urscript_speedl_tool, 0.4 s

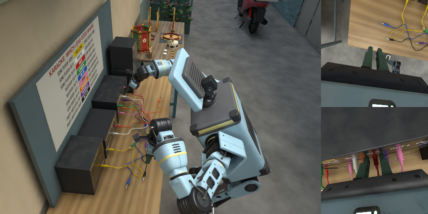R -212 1009 1511, -62 78 5, 9 1 100, 26. L -20 876 765, -23 97 2, 9 0 100, 12. Base. Camera 1934, 2 60 80, 100 -4 0

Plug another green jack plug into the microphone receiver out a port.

speedl(in_tool([-0.001, -0.004, -0.038, 0.00, 0.00, 0.00]), a=5) # right
rq_move(194) # right
speedl(in_tool([0.000, 0.000, 0.000, 0.00, 0.00, 0.00]), a=5) # left
rq_move(228) # left
set_base([-0.001, 0.000, -0.002])
